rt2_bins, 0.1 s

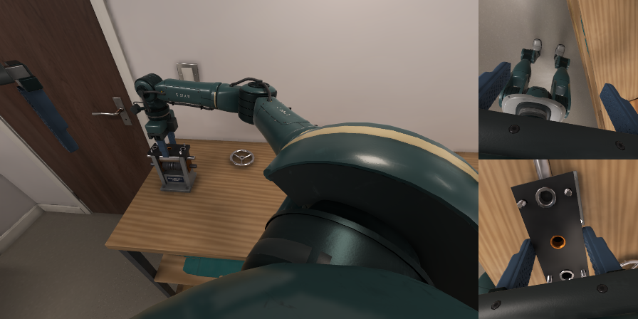R 573 -336 180, 0 1 -100, 52 -86 -1, 58. L 351 -32 445, 0 0 -100, 0 -100 0, 110. Base. Head -54 41. Camera 79 -69 572, 44 -61 -66, -81 -58 0

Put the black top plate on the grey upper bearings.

0 128 128 128 128 128 128 86 128 128 128 128 128 128 0 128 128 128 128 128
